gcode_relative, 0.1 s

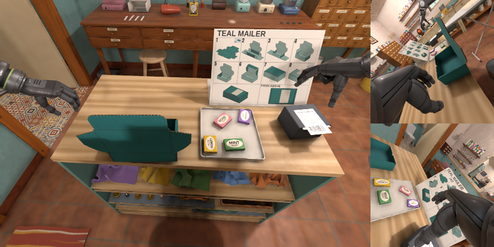R 497 -352 1066, 6 4 -100, 82 56 7, 81, tips 13 -10 104, 20 87 105, 5 89 105, -8 33 57, -18 32 52. L 504 363 992, 4 -13 -99, -27 95 -14, 41, tips 13 -13 104, 18 -67 105, 4 -67 105, -11 -67 102, -23 -68 91. Base. Head 0 50. Camera 130 0 1375, 64 0 -77, 0 -100 0

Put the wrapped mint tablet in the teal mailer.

T1 G91 G1 X-2.1 Y14.2 Z-13.3 A0.0 B0.0 C-2.6 S70.0
T1 M100 (thumb) 0.0 1.6 0.2
T1 M100 (index) 0.0 -1.2 0.3
T1 M100 (middle) 0.0 2.4 0.0
T2 G91 G1 X0.0 Y0.0 Z0.0 A0.0 B0.0 C0.0 S41.6
